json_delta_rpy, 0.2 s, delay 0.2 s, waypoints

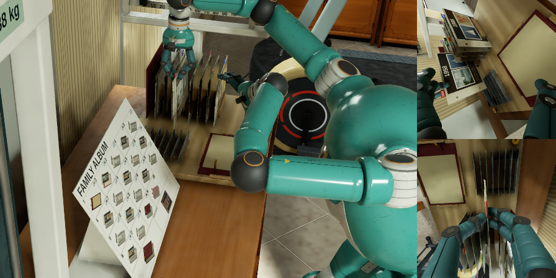R 519 -361 225, -1 0 -100, 96 -29 -1, 0, tips 0 -7 145, 12 8 146, -12 8 146. L 375 -247 179, 30 -71 -64, -25 58 -77, 126, tips 0 91 135, 12 -91 136, -12 -91 136. Base. Camera 691 1389 1104, -13 -84 -53, -99 12 5

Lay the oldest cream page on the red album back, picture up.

{"right": {"position": {"x": 20.6, "y": 85.5, "z": 0.1}, "rotation": {"roll": 0.1, "pitch": -0.1, "yaw": 0.0}, "thumb": {"thumb_x": 0.0, "thumb_y": 21.5, "thumb_z": -12.1}, "index": {"index_x": 0.0, "index_y": -17.0, "index_z": -8.4}, "middle": {"middle_x": 0.0, "middle_y": -17.3, "middle_z": -8.6}}, "left": {"position": {"x": -0.5, "y": 0.4, "z": -0.1}, "rotation": {"roll": 0.2, "pitch": 0.4, "yaw": 0.0}, "thumb": {"thumb_x": 0.0, "thumb_y": -0.2, "thumb_z": -0.2}, "index": {"index_x": 0.0, "index_y": -0.2, "index_z": -0.5}, "middle": {"middle_x": 0.0, "middle_y": -0.2, "middle_z": -0.5}}, "base": {"forward": -0.7, "left": -0.3, "turn_left": 0.0}}
